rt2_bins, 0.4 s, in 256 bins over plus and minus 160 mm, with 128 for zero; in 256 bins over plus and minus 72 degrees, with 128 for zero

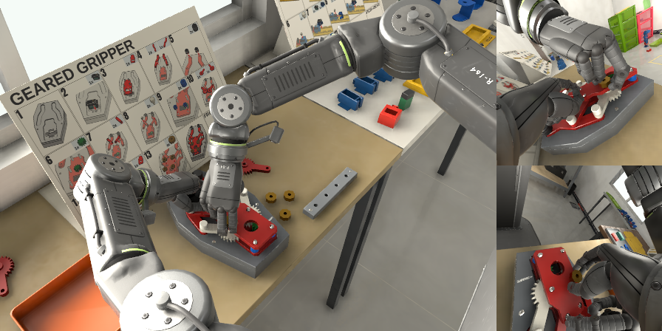R 494 -52 75, 0 -2 -100, -46 89 -2, 21, tips 13 22 104, 20 56 105, 5 57 105, -9 36 47, -18 35 43. L 557 -43 53, -32 -17 -93, 14 97 -22, 0, tips 27 -65 79, 24 -92 102, 4 -33 53, -8 -32 49, -19 -32 46. Base. Camera 200 315 701, 40 -57 -72, -81 -59 1

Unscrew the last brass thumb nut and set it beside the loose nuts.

0 128 128 128 128 128 65 187 128 128 128 128 128 128 128 128 128 128 128 128 128 128 128 128 128 128 128 128 128 255 128 128 128 128 128 128 128 128 128 128 128 128 128 128 128 128 128 128
